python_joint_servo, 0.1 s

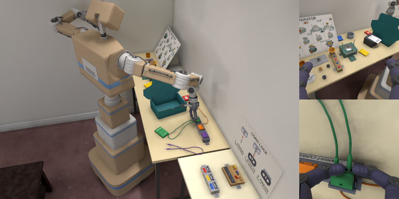R joints 72 61 -99 79 -76 -14 48, 310 -543 30, -13 -23 -96, 47 84 -26, 10, tips 0 -15 130, 0 12 130. L joints 77 116 -64 113 -46 58 159, 285 420 395, 47 -75 -46, -82 -57 8, 126, tips 0 75 146, 0 -74 147. Torso joints 575. Base. Camera -646 -1243 1159, 49 60 -63, 76 -65 -3
right.servo_j([1.263, 1.071, -1.720, 1.379, -1.319, -0.248, 0.843])
right.gripper.move(0.010)
right.move_thumb(0.000, -0.015, 0.130)
right.move_index(0.000, 0.012, 0.130)
left.servo_j([1.344, 2.027, -1.119, 1.966, -0.808, 1.010, 2.779])
left.gripper.move(0.126)
left.move_thumb(0.000, 0.075, 0.146)
left.move_index(0.000, -0.074, 0.147)
torso.move(0.575)
base.move(0.000, 0.000, 0.000)

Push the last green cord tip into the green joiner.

right.servo_j([1.251, 1.106, -1.711, 1.476, -1.331, -0.274, 0.903])
right.gripper.move(0.015)
right.move_thumb(0.000, -0.016, 0.131)
right.move_index(0.000, 0.016, 0.132)
left.servo_j([1.345, 2.030, -1.120, 1.968, -0.808, 1.011, 2.778])
